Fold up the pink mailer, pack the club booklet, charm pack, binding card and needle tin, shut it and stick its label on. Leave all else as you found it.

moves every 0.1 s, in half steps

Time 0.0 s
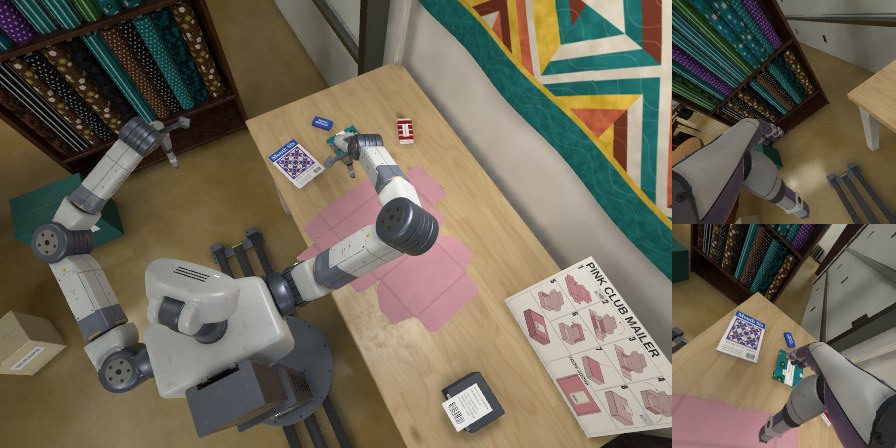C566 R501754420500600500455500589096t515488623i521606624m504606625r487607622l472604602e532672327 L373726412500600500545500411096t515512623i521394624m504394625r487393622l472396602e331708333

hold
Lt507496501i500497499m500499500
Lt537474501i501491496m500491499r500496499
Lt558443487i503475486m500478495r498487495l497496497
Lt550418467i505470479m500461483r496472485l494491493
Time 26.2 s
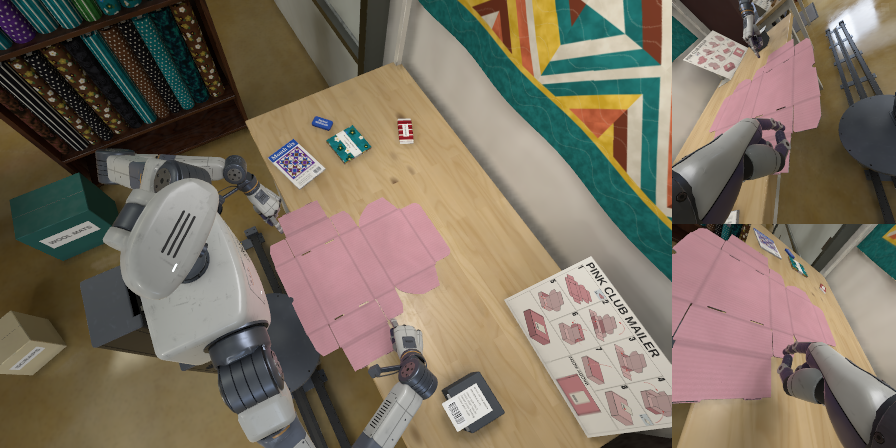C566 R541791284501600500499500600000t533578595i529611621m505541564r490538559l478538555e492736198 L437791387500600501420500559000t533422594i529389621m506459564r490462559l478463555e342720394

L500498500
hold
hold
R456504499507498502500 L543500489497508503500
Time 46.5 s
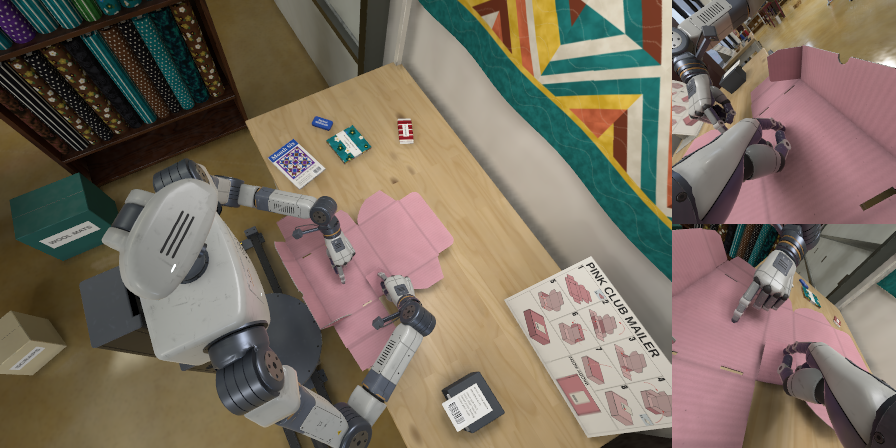C566 R537795322498600508473491596000t533578595i529612621m505541564r490538559l478537554e502752229 L496802349502600495452505588000t533422594i529390621m506459564r490462559l478463555e408760396

R491404478 Li499514504
R491406478
R495440485
hold
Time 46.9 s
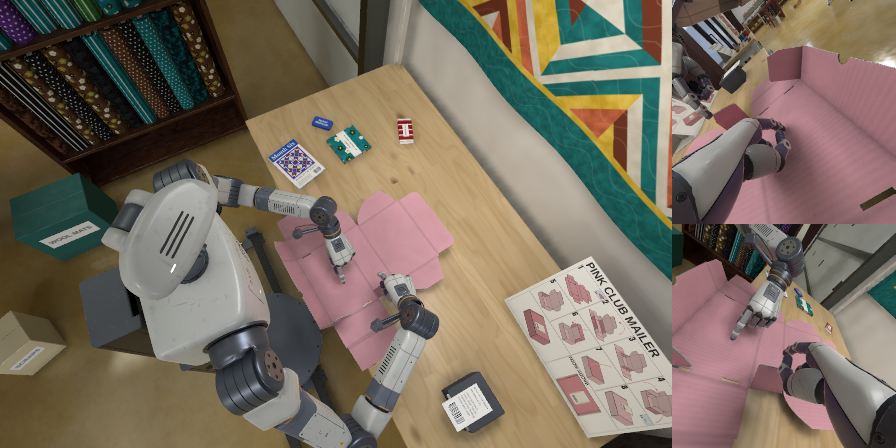C566 R535778318499600509473491596000t533578595i528610621m505541564r490538559l478537554e505747224 L496802349502600495452505588000t533422594i529390621m506459564r490462559l478463555e408760396

R502500499
hold
hold
hold
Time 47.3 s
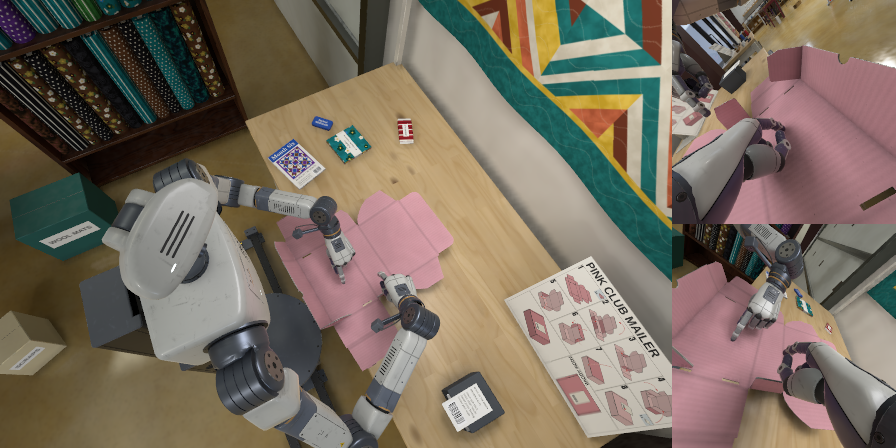C566 R535777318498600508473491596000t533578595i528610621m505541564r490538559l478537554e505747224 L496802349502600495452505588000t533422594i529390621m506459564r490462559l478463555e408760396

hold
hold
Le503506491
Le498516467
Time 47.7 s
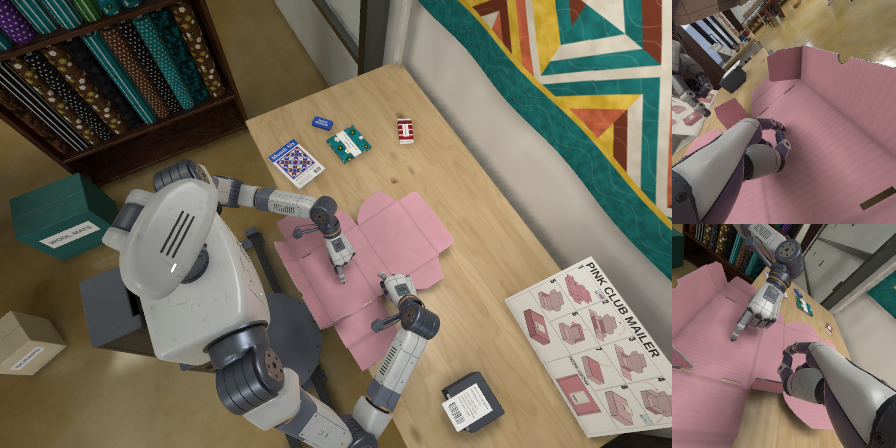C566 R535778318498600508473491596000t533578595i528610621m505541564r490538559l478537554e505747224 L496802349502600495452505588000t533422594i529390621m506459564r490462559l478463555e408760395

Le494526441
Le493528425
Le496528420
Le498522425
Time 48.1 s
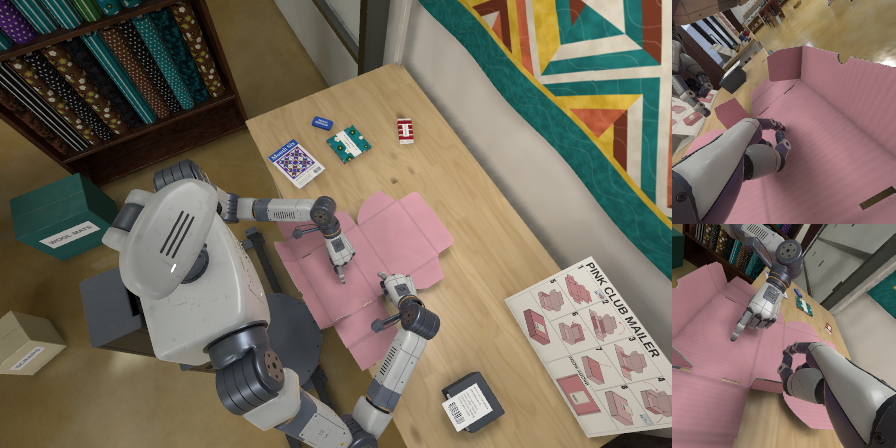C566 R535777318498600509473491596000t533578595i528610621m505541564r490538559l478537554e505747224 L496802349502600495452505588000t533422594i529390621m506459564r490462559l478463555e406765383

hold
hold
hold
R474502498496492499500
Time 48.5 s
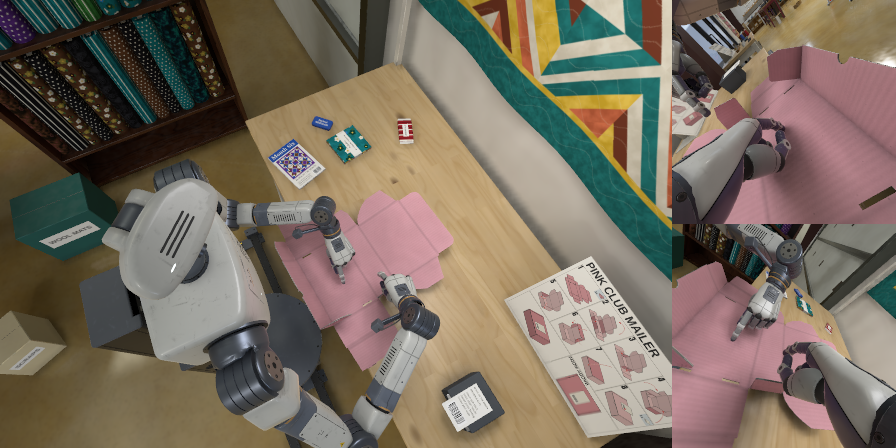C566 R535778318498600508473491596000t533578595i528610621m505541564r490538559l478537554e505747224 L495802349502600495452505588000t533422594i529390621m506459564r490462559l478463555e406767378

R448504493493486498500
R430504490493482498500
R429504488493482498500
R428504491491482499500
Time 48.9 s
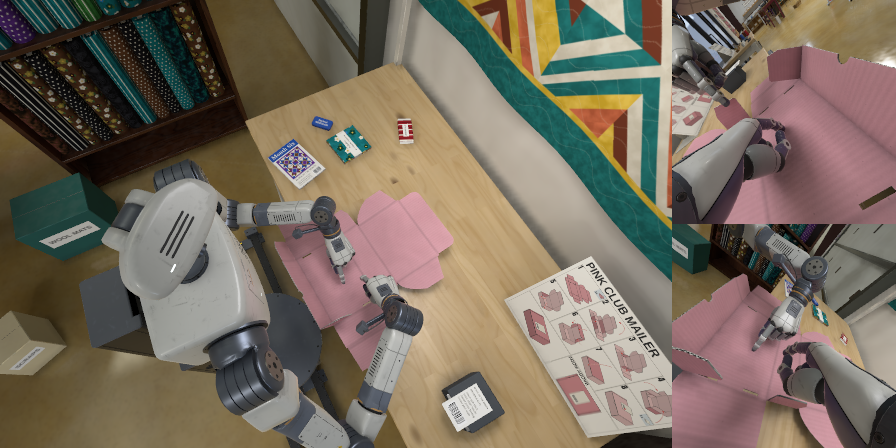C566 R521778316499600503462497592000t533578595i528610621m505541564r490538559l478537554e503747221 L495802349502600495452505588000t533422594i529390621m506459564r490462559l478463555e406767378

R431510492491482497500
R435536499495482497500
R442564503498484501500
R452580507501488502500
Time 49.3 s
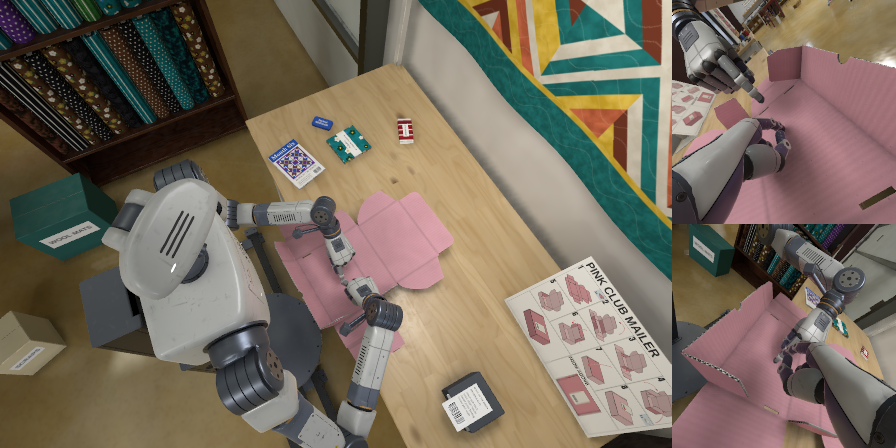C566 R509786316500600500452500588000t533578595i528610621m505541564r490538559l478537554e500749220 L495802349502600495452505588000t533422594i529390621m506459564r490462559l478463555e406767378

R462578506501490502500 Li500515504
R476572503500492500500e470520505
R486564502 L495516506
R496556501 L488492514
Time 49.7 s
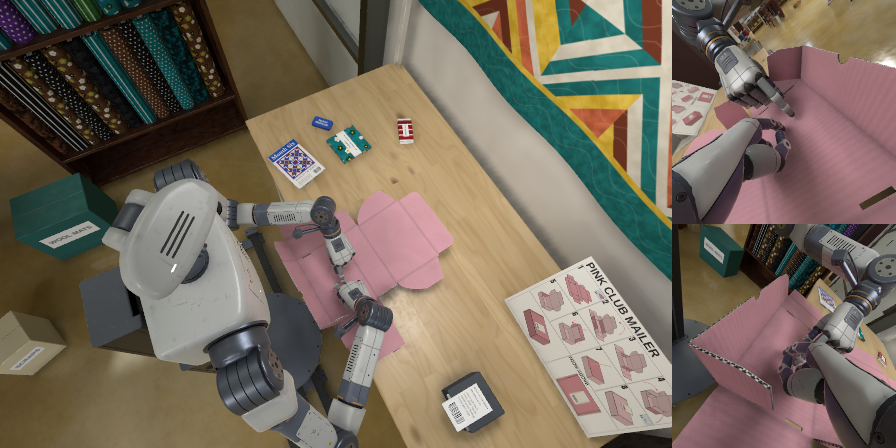C566 R504798316500600500448500585000t533578595i528610621m505541564r490538559l478537554e494753221 L495802349502600495452505588000t533422594i529390621m506459564r490462559l478463555e406767378

R500550500 L479464527
R501532502 L475438535e494494523
L477424534i500496499
L478422532i500490498
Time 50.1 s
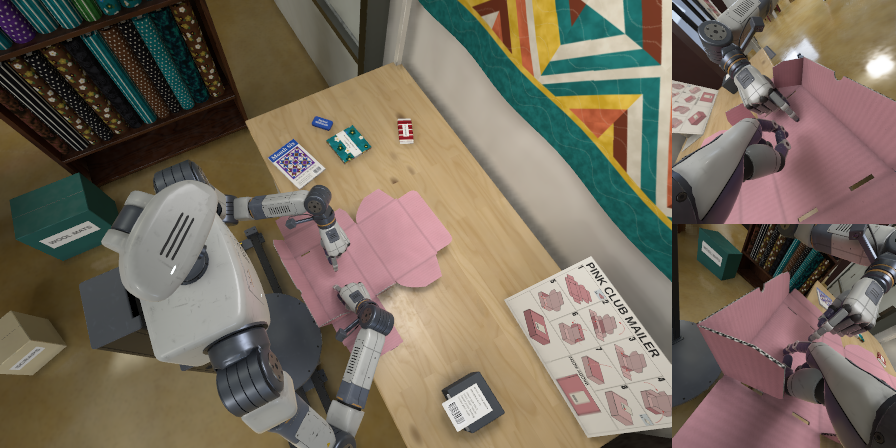C566 R505802316498600504448496585000t533578595i530612620m505541564r490538559l478537554e493753221 L490790355500600500453500588000t533422594i529401625m506459564r490462559l478463555e405766381

R498522501 L475426533500500500500i500489497
L444452528492492494500i500492497
Ri498497502 L406482521486482490500i500495498e369484484
R496520499 L379502515481476487500e322468461
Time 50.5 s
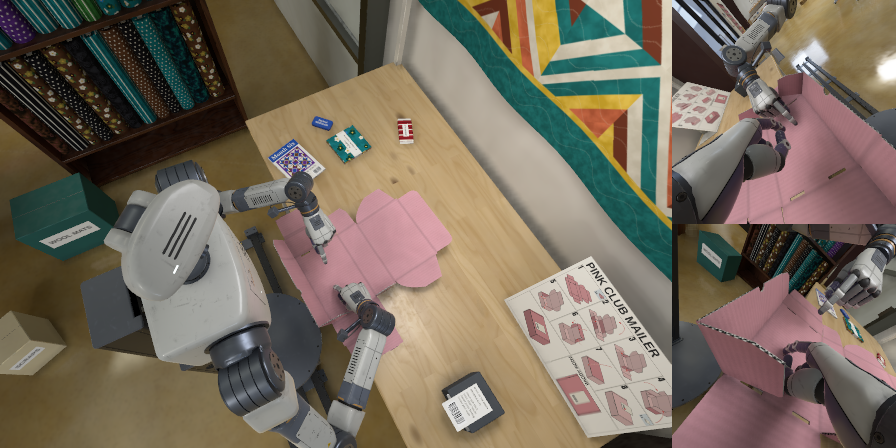C566 R505803317497600504448495585000t533578595i531613620m505541564r490538559l478537554e493753220 L481782359504600496448506585000t533422594i529391622m506459564r490462559l478463555e393763384

Ri497495502 L374504512481476485500e313448445
Ri497494503 L376506511481476485500e317426436
L380506510481478485500e331410421
Ri497494503 L379506508479476486500e348394409
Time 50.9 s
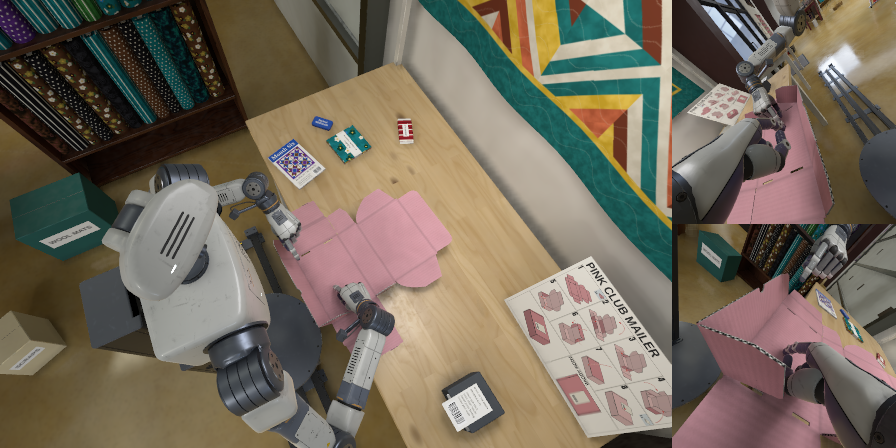C566 R505803317497600505448494585000t533578595i530612621m505541564r490538559l478537554e493753220 L454782360518597483436524573000t533422594i529390621m506459564r490462559l478463555e358751372

Ri497495502 L380508512481476485500e374388403
Ri497494502 L391522519489480493500
L408538529498484501500
Ri497494502 L439554534505492509500
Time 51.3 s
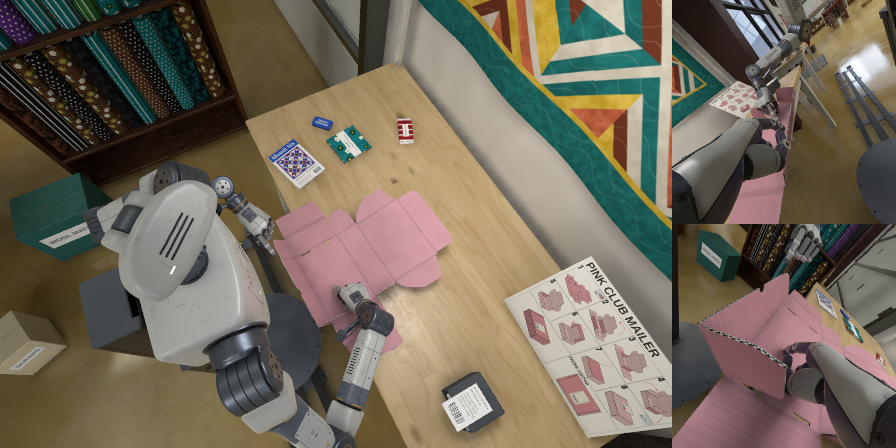C566 R504803317497600505448494585000t533578595i529612621m505541564r490538559l478537554e493753220 L434787364524595480428531562000t533422594i529390621m506459564r490462559l478463555e339732356

Ri497493503 L467562535509496514500
L498560528508500512500
Ri497492503 L519552519
L534522523
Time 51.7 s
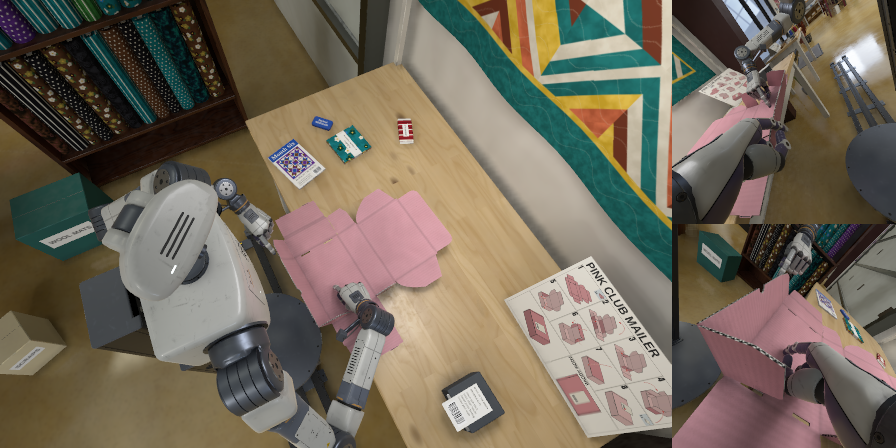C566 R504802317497600505447494585000t533578595i529611621m505541564r490538559l478537554e493753220 L433797368519597484426524563000t533422594i529390621m506459564r490462559l478463555e340734358

L543490531
L553470530e528532535
Ri497492503 L558468518
L563470501
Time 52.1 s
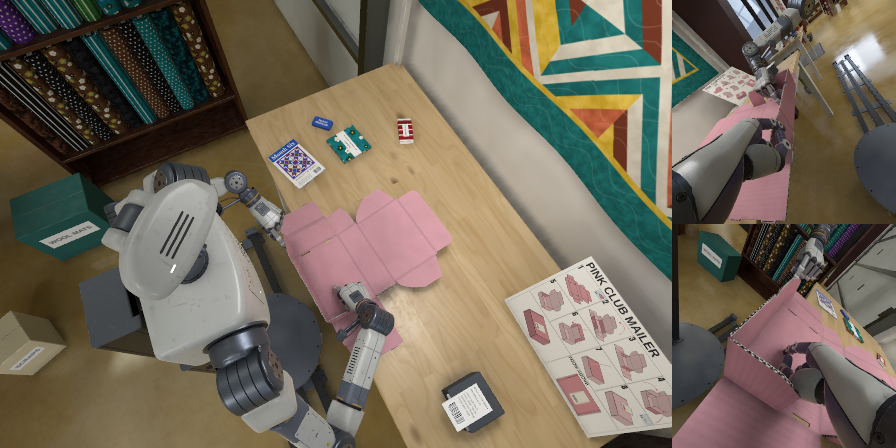C566 R504802317497600505447495585000t533578595i529611621m505541564r490538559l478537554e493753220 L442793373518597484426524563000t533422594i529391622m506459564r490462559l478463555e346740365

Ri497491503 L563474487
L558482471
L552488459i499496499
L541496443i499494498e523526472
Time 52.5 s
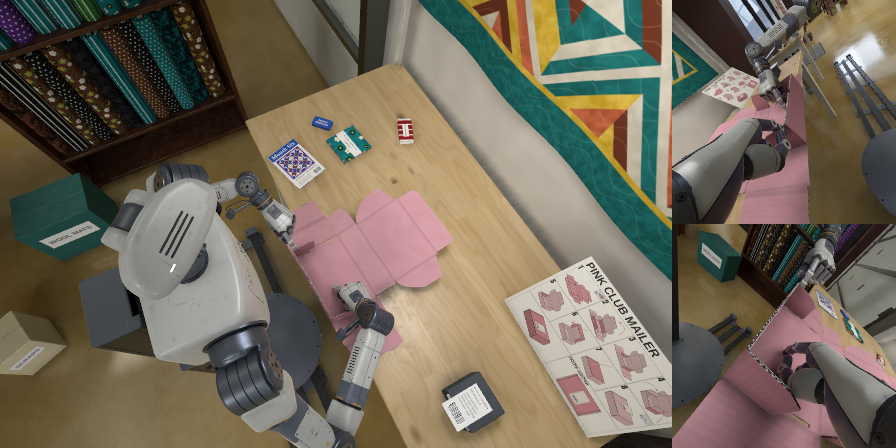C566 R504802317497600505447494585000t533578595i529610621m505541564r490538559l478537554e493753221 L452790369518597485426524564000t533422594i528399624m506459564r490462559l478463555e352746368

L528504435i500490497e514518458
L512514429i501489496
L496520434i501493497
L482528441i501495498
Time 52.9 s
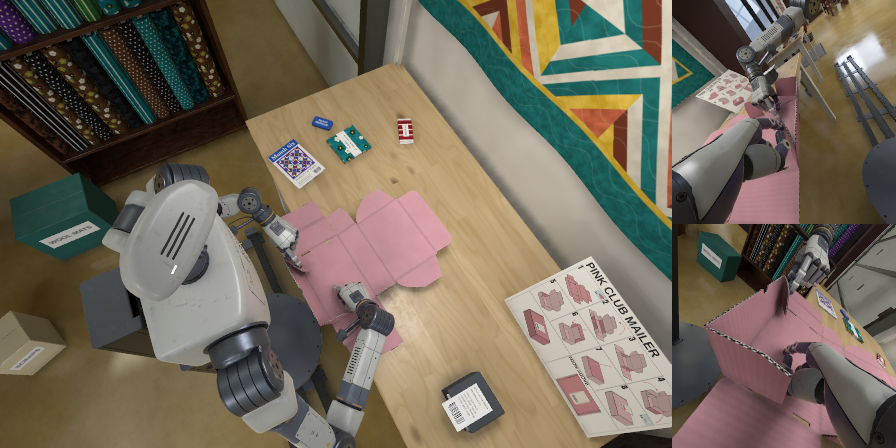C566 R504802317497600505447494585000t533578595i529611621m505541564r490538559l478537554e493753221 L455791356518597484426524563000t533422594i528388620m506459564r490462559l478463555e353748360

Ri496490503 L474530451i502498499
L480524469
hold
Ri497490503 Li501501501
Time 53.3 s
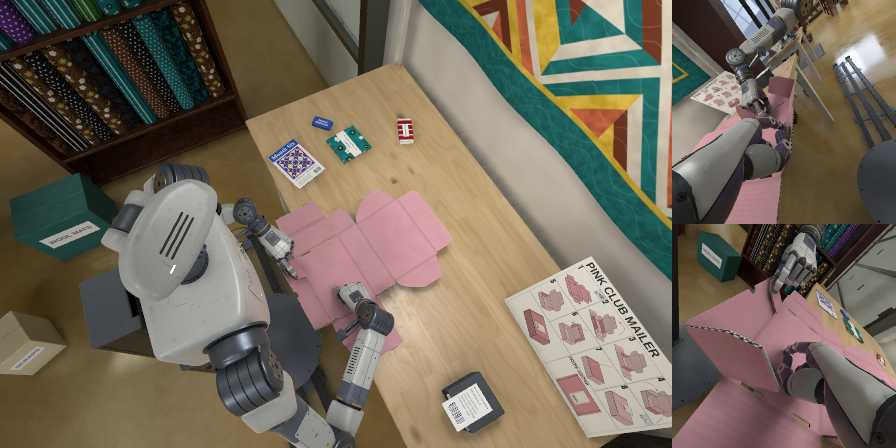C566 R504802317497600505447494585000t533578595i529611621m505541564r490538559l478537554e493753221 L452795349518597484426524563000t533422594i529386620m506459564r490462559l478463555e350745354

hold
Ri497489504 Li500503501
Li500504501
Ri497489504
Li500503502
L504498505500500500500i500503502
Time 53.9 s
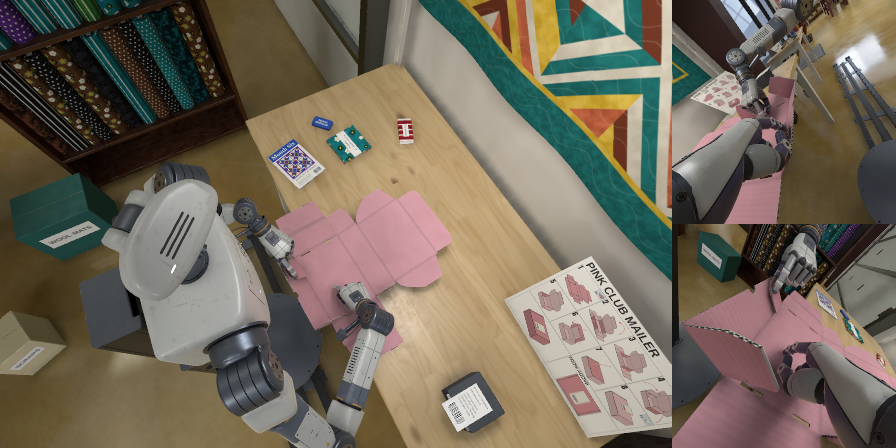C566 R504802317497600505447494585000t533578595i529611621m505541564r490538559l478537554e493753221 L452795349518597484426524563000t533422594i529388621m506459564r490462559l478463555e350745354

L512480517496500495500i500504502e505506509
L522460531490500488500i500502501e510510524
Ri497488504 L530446541487500485500e513512536
L533448546487500485500i500501500
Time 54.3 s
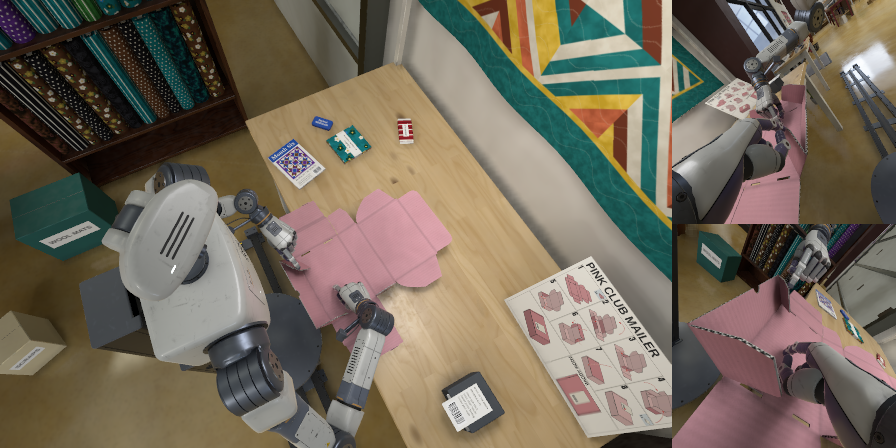C566 R504802317497600505448494585000t533578595i529610621m505541564r490538559l478537554e493753221 L456787354526594478428534561000t533422594i529390622m506459564r490462559l478463555e351746358

L537460572496502495500i500500499
L539476599504502505500
L541484617509502510500
L542486621510502512500e561520601
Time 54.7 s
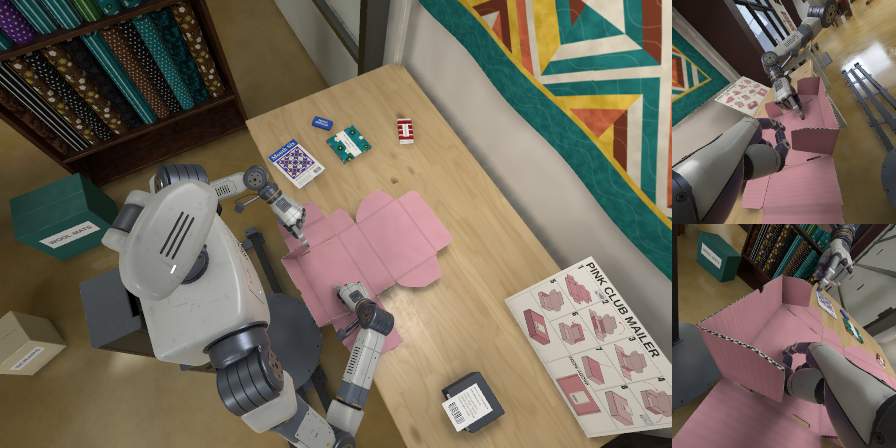C566 R504802317497600505448494585000t533578595i529610621m505541564r490538559l478537554e493753221 L463782373523595480429531563000t533422594i529390621m506459564r490462559l478463555e359750374

L541488619510504512500e566514597
L544492616510504512500
L547506611510502512500
L550520606510502512500
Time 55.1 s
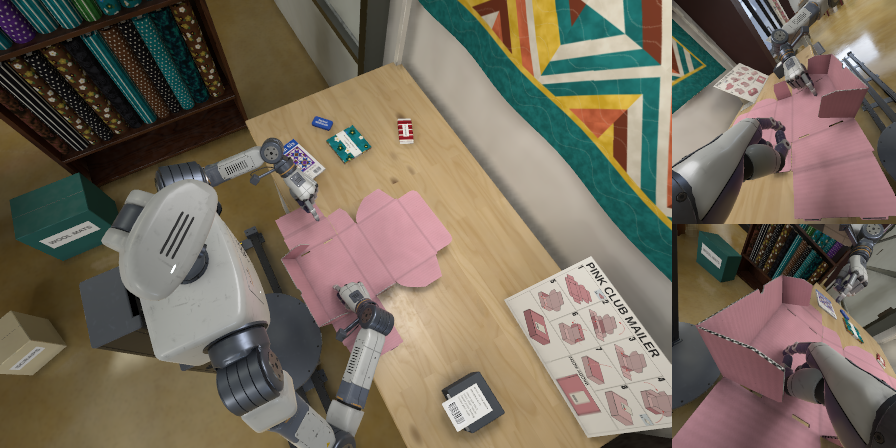C566 R504802317497600505448494585000t533578595i529610621m505541564r490538559l478537554e493753221 L470781392516598485428522566000t533422594i529390621m506459564r490462559l478463555e372752393

L554536599510502512500
L555546590509502510500
L550556572509502508500
L541560556508502506500
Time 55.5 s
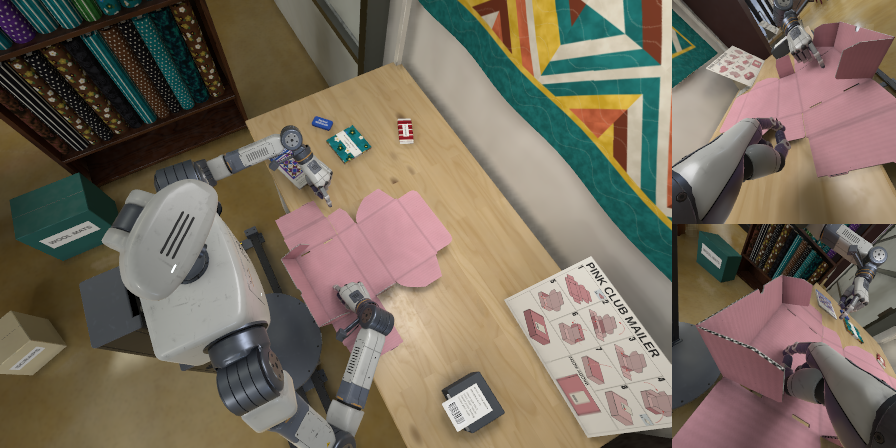C566 R504802317497600505447494585000t533578595i529610621m505541564r490538559l478537554e493753221 L481791411509599491428513568000t533422594i529390621m506459564r490462559l478463555e386752404

L525564532506500505500
L514564512
L510556493499500498500
Ri497488503 L514542485496500495500
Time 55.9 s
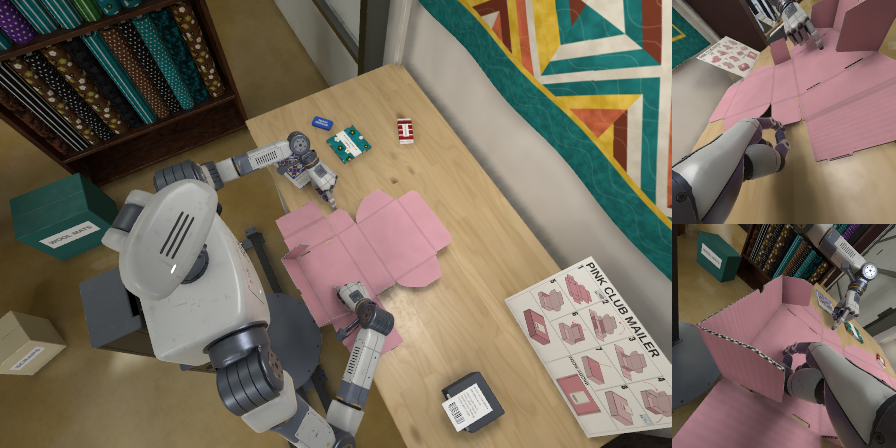C566 R504802317497600505448494585000t533578595i529610621m505541564r490538559l478537554e493753221 L484802413508599492428511569000t533422594i529390621m506459564r490462559l478463555e391754403

L516526478493500492500
L518512476491500490500
L511488469488500489500i500497499e497514476
Ri497488504 L504470465488500487500i501494499
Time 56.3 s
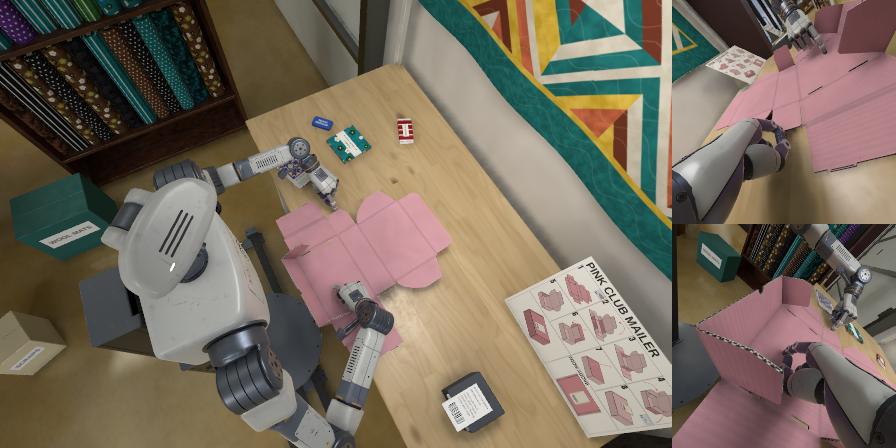C566 R504802317497600505448494585000t533578595i529609621m505541564r490538559l478537554e493753221 L486803410514598487429519567000t533422594i526402624m506459564r490462559l478463555e392756400

L503458457485500486500i503489497
L509460447485502486500
Ri496490503 L516468438486502488500i505479495
L523476434i506479494
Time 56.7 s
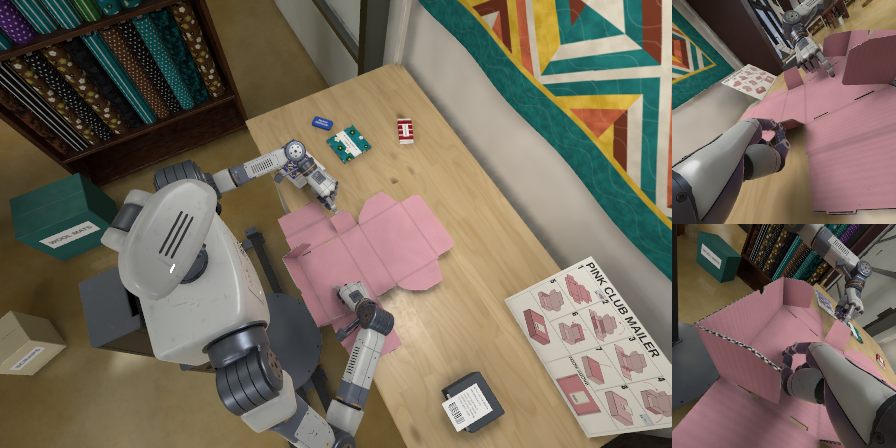C566 R504802317497600505448494585000t533578595i529608622m505541564r490538559l478537554e493753220 L488795400524594477431533565000t533422594i528391622m506459564r490462559l478463555e389758395

Ri497491503 L528472441500502500500i505487494
Ri497491503 L531474444507502508500i504490495
L533480446512500513500i503494497
L538492446513500515500i501495498
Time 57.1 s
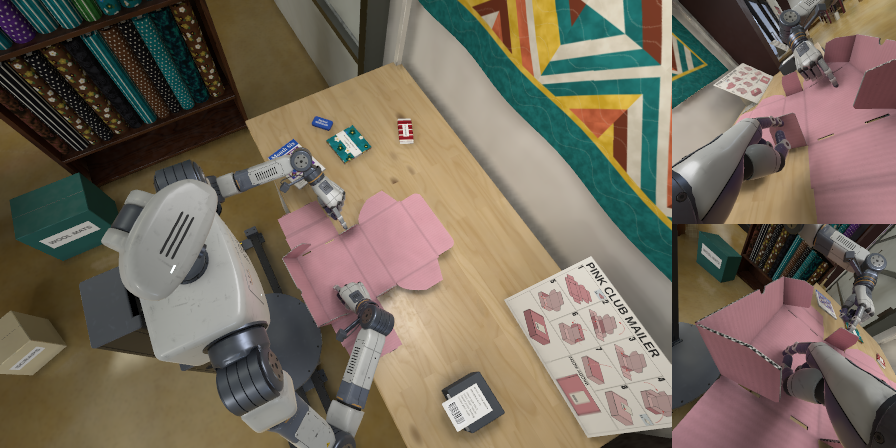C566 R504802317497600505447494585000t533578595i529609622m505541564r490538559l478537554e493753220 L493790389519597482430526567000t533422594i532381617m506459564r490462559l478463555e392759394

L541506450513500515500i500500499
Ri497491503 L543520455513500515500i499502501e548514487
L539532465515500514500i498505502
L536538474512500513500i498502501
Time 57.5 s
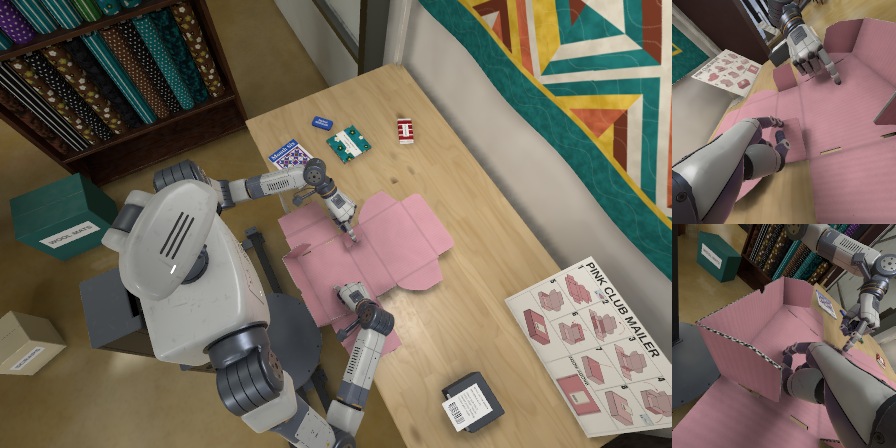C566 R504802317497600505447494585000t533578595i529609622m505541564r490538559l478537554e493753220 L500794380509599492428512569000t533422594i531383618m506459564r490462559l478463555e401762392

Ri497492503 L524528488509500510500i498503501
Li498502501
Li498505502
L499498503i498506503
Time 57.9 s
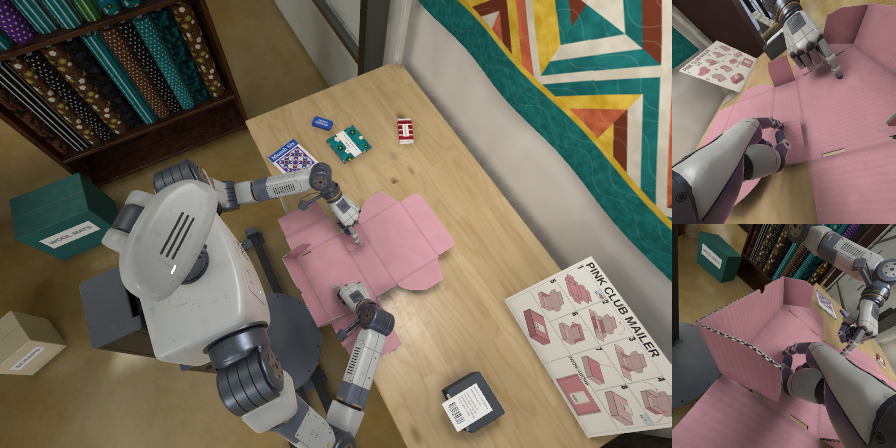C566 R504802317497600505447494585000t533578595i529609622m505541564r490538559l478537554e493753220 L502796379506600495428508569000t533422594i529387620m506459564r490462559l478463555e405762391

L492470502i499504502
L488438502i500504502
Ri497492502 L484418503
L485414505i500501500
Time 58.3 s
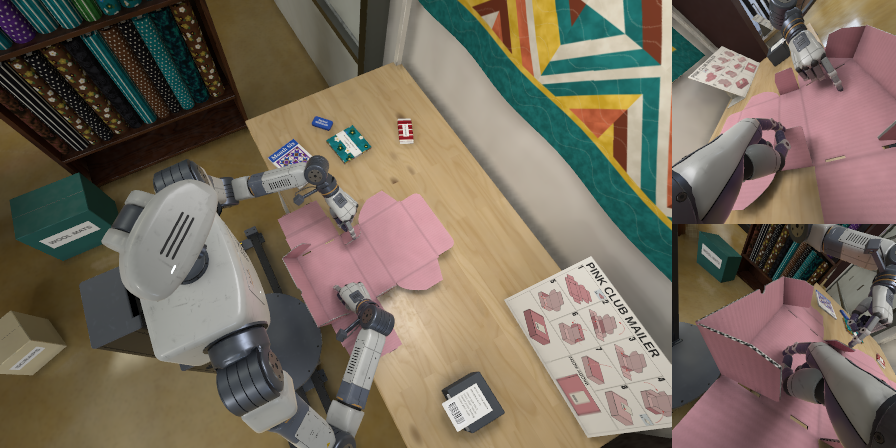C566 R504802317497600505447494585000t533578595i529609622m505541564r490538559l478537554e493753220 L499785379507600495428508569000t533422594i529392622m506459564r490462559l478463555e404761394

L485412505i500499499e508490520
L486418502498500501500
L492448502
L497480503
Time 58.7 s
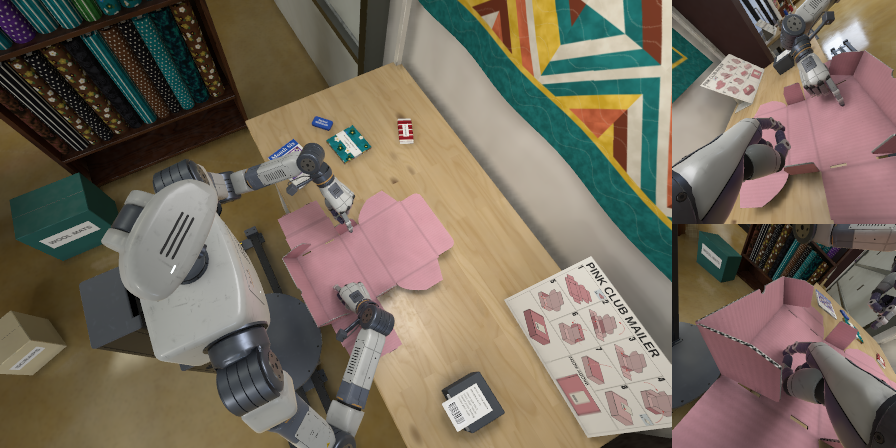C566 R504802317497600505447494585000t533578595i529609621m505541564r490538559l478537554e493753220 L497771379507600494428509569000t533422594i528390621m506459564r490462559l478463555e405759398

L501498504
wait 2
L503502501
hold
Ri497492503 L505504503
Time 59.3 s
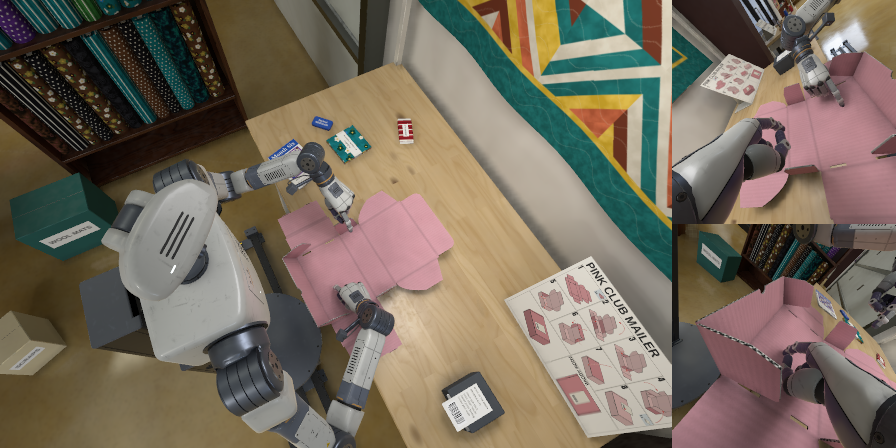C566 R504802317497600505447494585000t533578595i529609621m505541564r490538559l478537554e493753220 L497771379506600494428509569000t533422594i529390621m506459564r490462559l478463555e405759398

hold
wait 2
Ri497492503
Lt500507508i499500501m500501504r500500501
Ri497493503 Lt497528524i497501502m500500523r500505511l501502503
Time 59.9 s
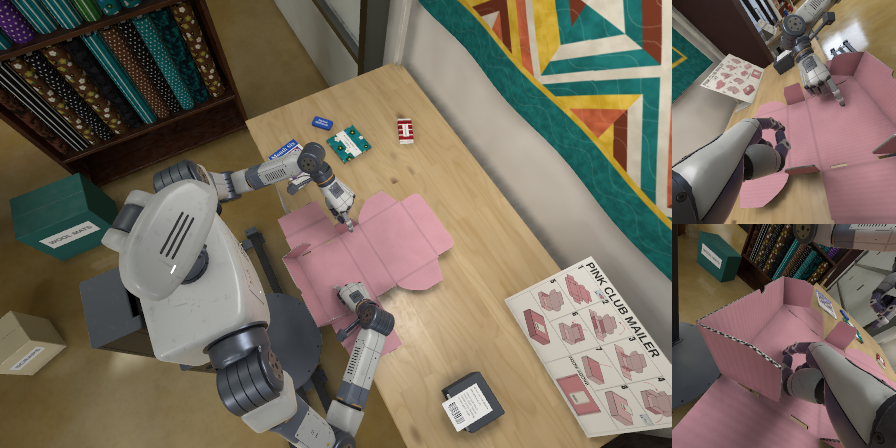C566 R504802317497600505447494585000t533578595i529609621m505541564r490538559l478537554e493753220 L497771380506600494428509569000t533423596i528390621m506460565r490462559l478463555e405759398

Lt491555531i494503503m499474552r499491545l501502528
Lt487572522i494504502m498441554r496460561l498478550
Lt486560508r498433548l492440545
Lt490540498m500463510l493437522
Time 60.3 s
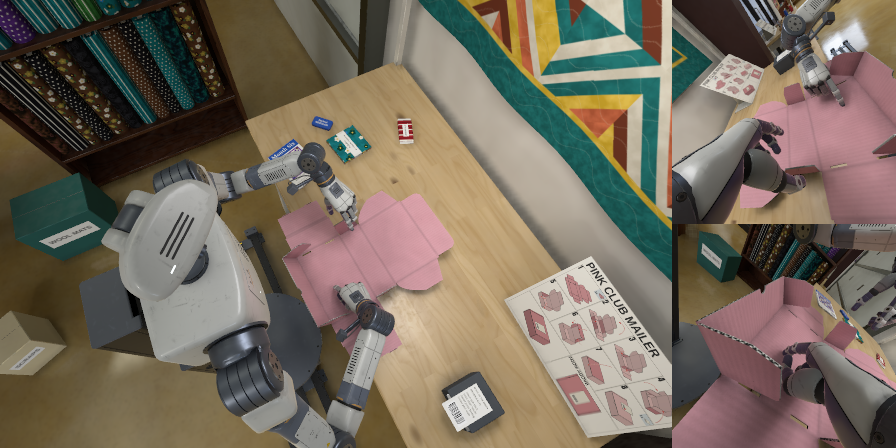C566 R504802317497600505447494585000t533578595i529610622m505541564r490538559l478537554e493753220 L497771380506600494428509569060t523483627i522393624m504423623r489444615l477457596e405759398

Lt494519496m500482500l497454498
Lm500489499r500486498l500485495
Lm500493500r500491498l500492496
Ri497494502
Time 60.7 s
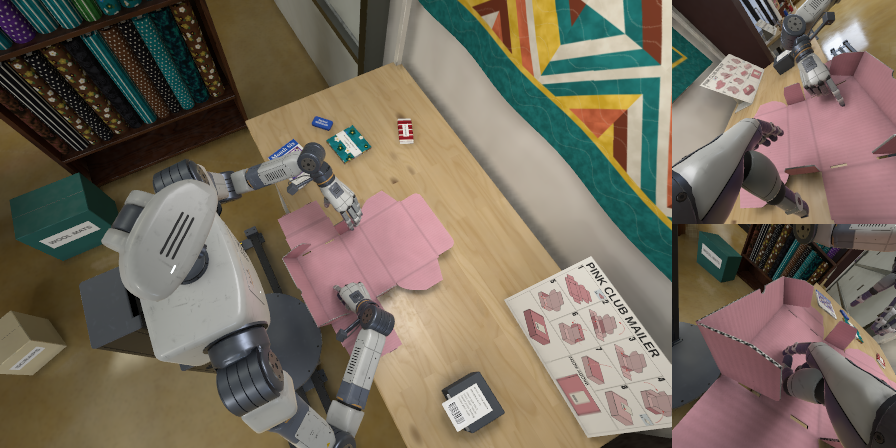C566 R504802317497600505447494585000t533578595i529610622m505541564r490538559l478537554e493753220 L497771380506600494428509569096t515511623i521394624m504394625r488396622l472400605e405759398

L506498505502506499500t500485501i500516501m500513500r500511500l500510504
L512492505508518500500t500484501i500517501m500512500l501509504
Ri497493502 L518490505512530498500t500486501i500514501m500511500r500512500l501508504
L520492504515536500500t500489500i500513500m500512500r500511500l500510502
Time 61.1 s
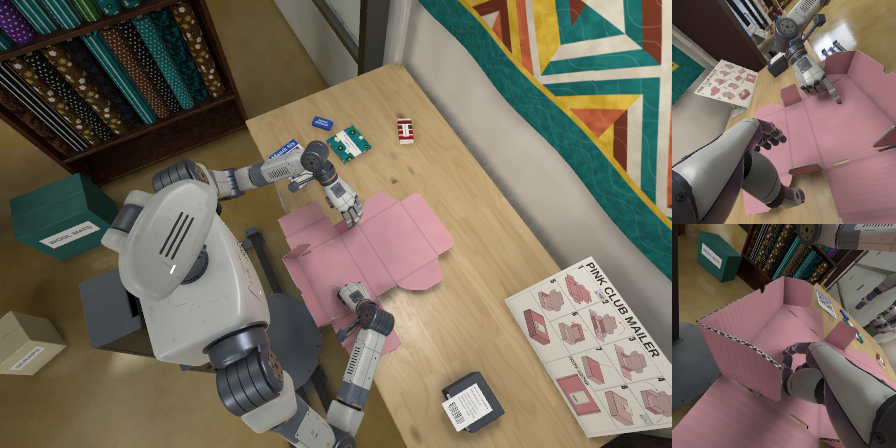C566 R504802317497600505447494585000t533578595i529610622m505541564r490538559l478537554e493753220 L498770380507600497433507574076t515498624i521409625m504405625r488405622l472406607e410757401

L519506507512532498500t500487500i500513500m500512500r500511500l500517502
L517530507510524499500t500488500i500511500m500512500r500511500
L514550506506516500500t500490500m500512500r500511500l500505500
L510558505t500497500i500505500m500511500r500510500l500504500
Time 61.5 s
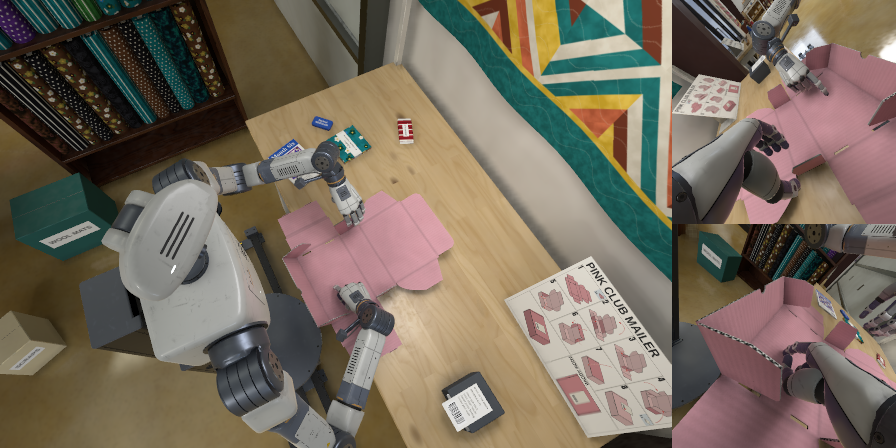C566 R504802317497600505447494585000t533578595i529610621m505541564r490538559l478537554e493753220 L502774381507600504450500587046t515483625i521424625m504420626r488420622l472422609e414755404

L508558504t500498500i500504500m500505500r500505500e490512482
L506560505t500497500m500503500r500504500
L504550505t501493498i500504499m500502499
L503528503t500498500i500501500m500501500
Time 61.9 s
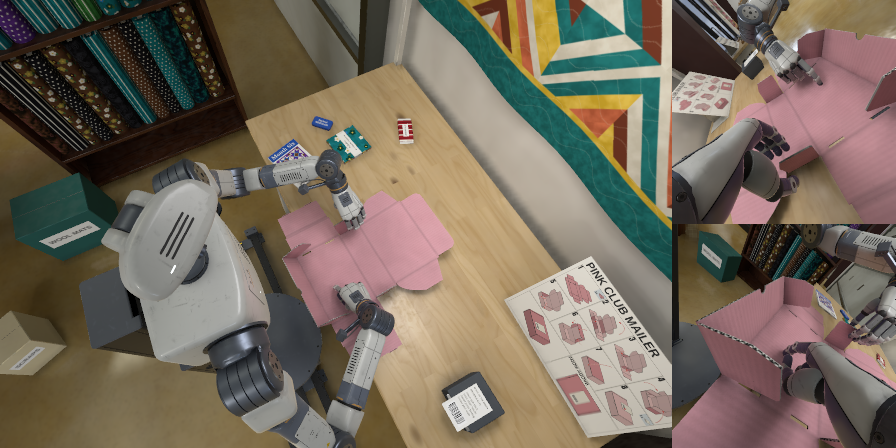C566 R504802317497600505447494585000t533578595i529610621m505541564r490538559l478537554e493753220 L503784381507600504451500587038t515480625i521427625m504427626r488426622l472425609e413757401

hold
L503502501
hold
Lt500495500i500505500m500505500r500505500l500504500
Lr500506500
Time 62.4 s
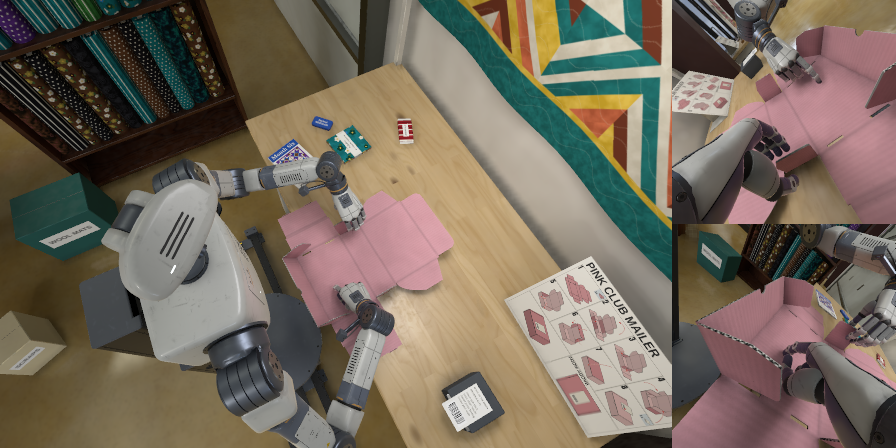C566 R504802317497600505447494585000t533578595i529610621m505541564r490538559l478537554e493753220 L503786381507600504451500587035t515478625i521429625m504428626r488428622l472426609e413757401

Lt500495500i500505500m500505500r500506500l500505500
Ri497493503 Lt500495500i500505500m500505500r500506500l500505500
Lt500495500i500505500m500505500r500506500l500505500
Lt500495500i500505500m500506500r500506500l500506500
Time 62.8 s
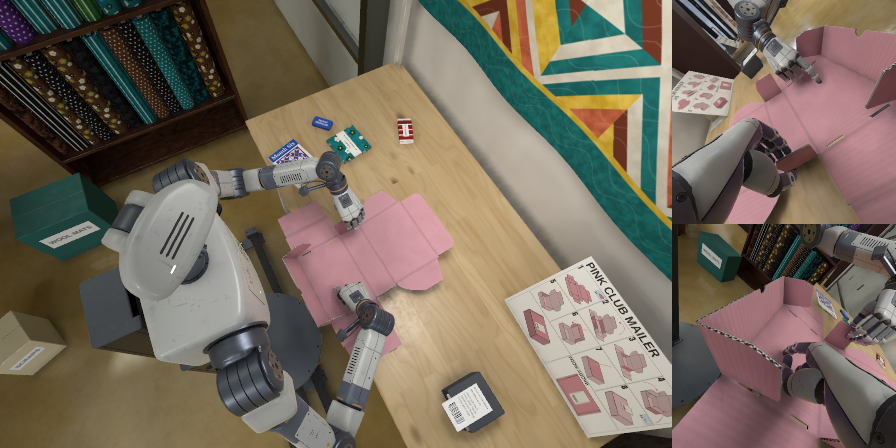C566 R504802317497600505447494585000t533578595i529610621m505541564r490538559l478537554e493753220 L503786381507600504451500587023t515472625i521435626m504434626r488435622l472432609e413757401

Lt500495500i500505500m500506500r500506500l500506500
Lt500495500i500505500m500506500r500506500l500506500
Lt500495500i500506500m500506500r500506500l500506500
Lt500495500i500506500m500506500r500506500l501506500
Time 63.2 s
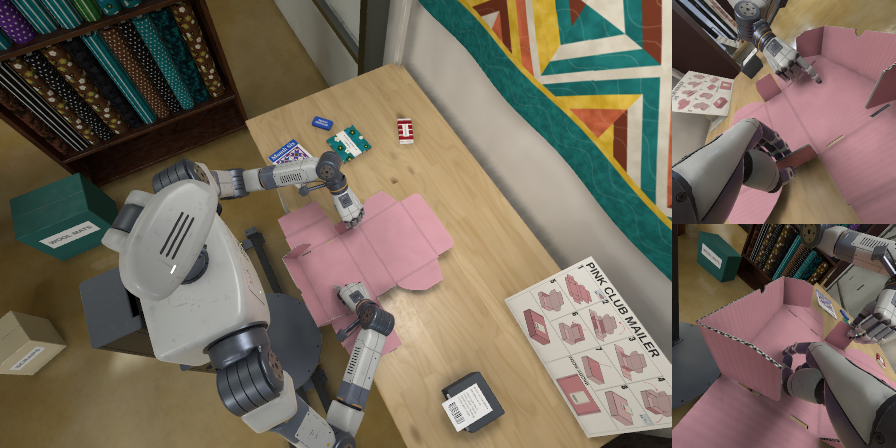C566 R504802317497600505447494585000t533578595i529610622m505541564r490538559l478537554e493753220 L503786381507600504451500587008t515466625i521442626m504443626r488444622l472440610e413757401

Lt500495500i500506500m500506500r500505499l501506500
Lt500495500i500506500m500505500l500505500
Lt500498499i500502499m500501499r500504500l500505500
Lt501486494i499507496m500504497r500504500l500505500
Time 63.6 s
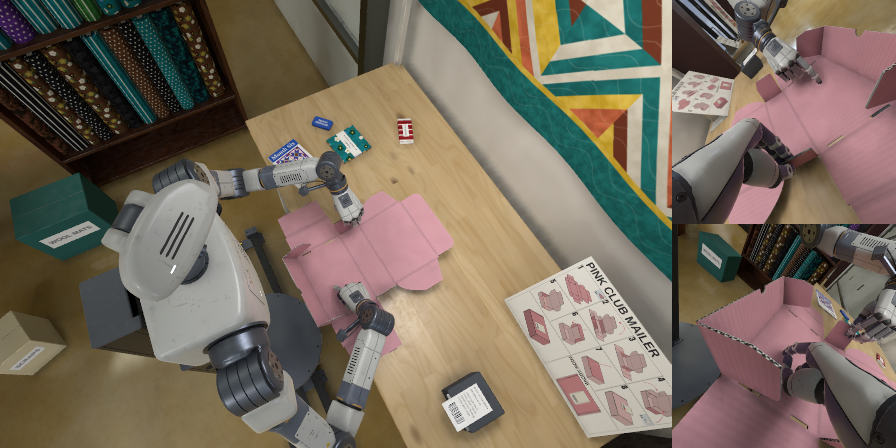C566 R504802317497600505447494585000t533578595i529610622m505541564r490538559l478537554e493753220 L503786381507600504451500587001t515463625i522447626m504447626r488449621l472446610e413757401

Lt503472487i498513493m500507495
Lt505463480i498519490m501511494
Lt505466481
Lt505467482
